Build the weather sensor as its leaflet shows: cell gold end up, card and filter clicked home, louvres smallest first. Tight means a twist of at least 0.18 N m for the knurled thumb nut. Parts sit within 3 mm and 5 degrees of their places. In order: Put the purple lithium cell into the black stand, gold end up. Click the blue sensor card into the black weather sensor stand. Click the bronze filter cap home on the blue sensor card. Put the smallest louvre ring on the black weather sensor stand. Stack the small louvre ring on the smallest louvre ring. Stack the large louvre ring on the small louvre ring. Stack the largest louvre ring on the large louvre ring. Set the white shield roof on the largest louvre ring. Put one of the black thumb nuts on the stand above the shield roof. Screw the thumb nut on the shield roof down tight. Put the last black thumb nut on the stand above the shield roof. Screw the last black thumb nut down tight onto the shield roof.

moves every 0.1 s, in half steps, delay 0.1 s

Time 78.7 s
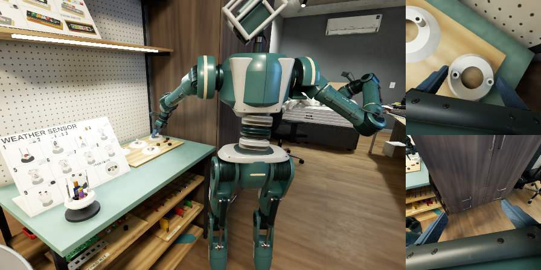C518 R675542548449553568569478569110e670551456 L418617611458590508518500598098e455546536

hold
hold
L500500500500500500460
L500500500500500500460
L500500500500500500460
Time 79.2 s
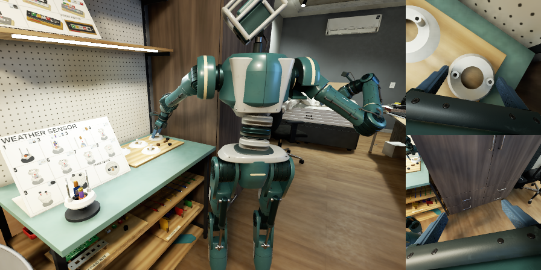C518 R675542548449553568569478569110e670551456 L418618611458590508518500598093e455546536

L500500500500500500460
L500500500500500500490
L500500500500500500490
L500500500500500500490
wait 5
Le506508499
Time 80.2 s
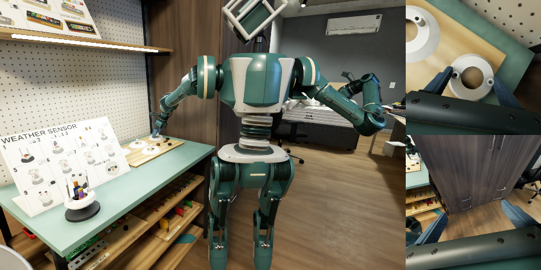C518 R675542548449553568569478569110e670551456 L418618611458590508518500598083e455546536

Le510514499
Le512516498
hold
Le512512500
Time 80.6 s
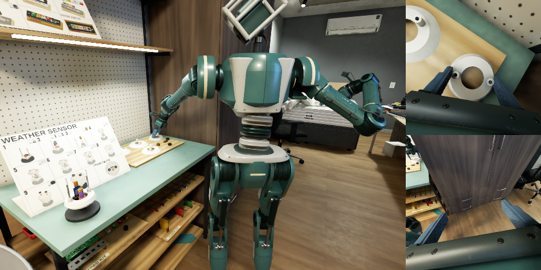C518 R675542548449553568569478569110e670551456 L418618611458590508518500598083e457548536

hold
hold
L500500500
hold
hold
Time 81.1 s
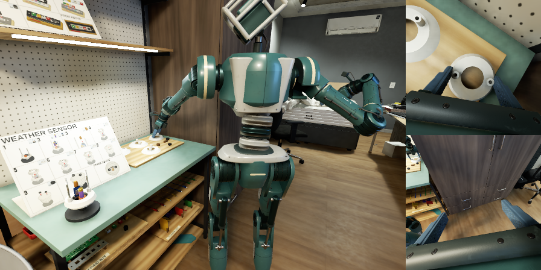C518 R675542548449553568569478569110e670551456 L418617611458590508518500598083e459550536

L502486498500500498500
L505472495499498496500
L516462486499492490500e465488478
L531458472498486484500e452482470
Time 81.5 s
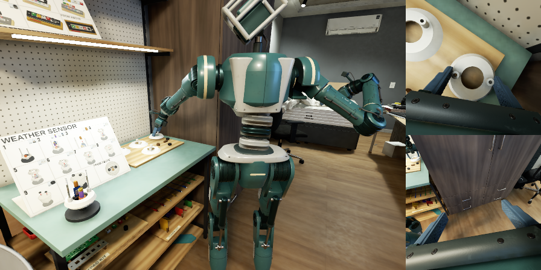C518 R675542548449553568569478569110e670551456 L419613611460591507517499599083e457550535

L545456458497482476500e451486460
L556458448498478470500e458494455
L559458442498476468500
L556458436500476468500
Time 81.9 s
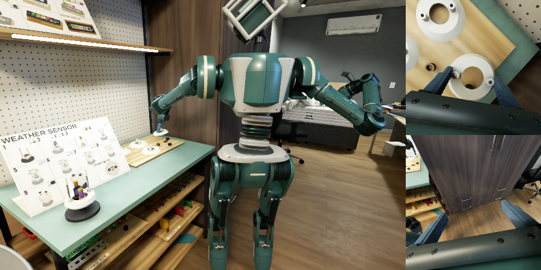C518 R675542548449553568569478569110e670551456 L429604601476597502503499600083e447547526

L556456430500478468500
L555454426502478467500
L550452419502480469500
L543452410502482471500
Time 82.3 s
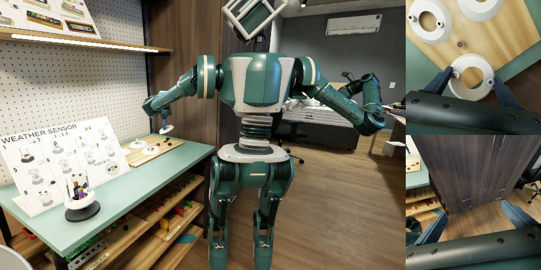C518 R675542548449553568569478569110e670551456 L441594585499600501486499599083e438547512

L532454405503486477500e459472400
L520456403504492483500e465464400
L508462408500498488500e476468406
L501468415499502492500e489480417
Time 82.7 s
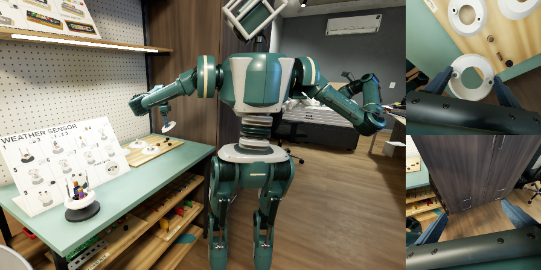C518 R675542548449553568569478569110e670551456 L446584564513599505478499597083e429542491

L495474412499504496500e506504419
L486476403500506500500e517514409
L478480394498508502500e520504405
L474482392497510504500e522490402
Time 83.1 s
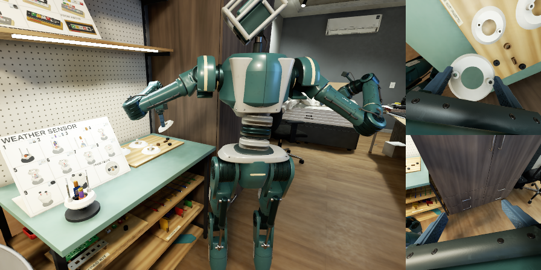C518 R675542548449553568569478569110e670551456 L444579544515599504481498598083e430541472

L470484391497512506500e532494403
L466486391497512508500e545506410
L464490394497512510500
L462492392498514512500
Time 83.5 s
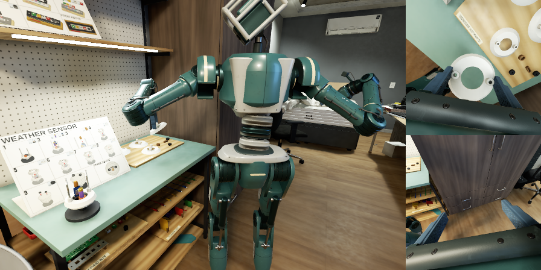C518 R675542548449553568569478569110e670551456 L437575521510599502490499599083e437541451

L460494392498516512500
L460496392498516512500
L458498392498514514500
L458498392500514514500e581502437
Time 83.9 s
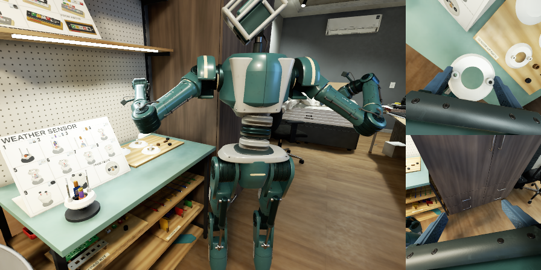C518 R675542548449553568569478569110e670551456 L429574498501600501502499600083e451543433

L460500394500516514500
L458502394500516514500
L457500397500516514500e574502466
L458500396502516514500e572516481
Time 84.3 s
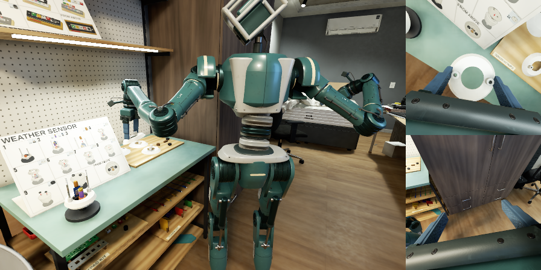C518 R675542548449553568569478569110e670551456 L420574475490600502514500599083e469542420

L458502396502516516500e565526492
L459504398502516516500e554524497
L459506398504516514500e541526505
L457506399504516514500e529522506
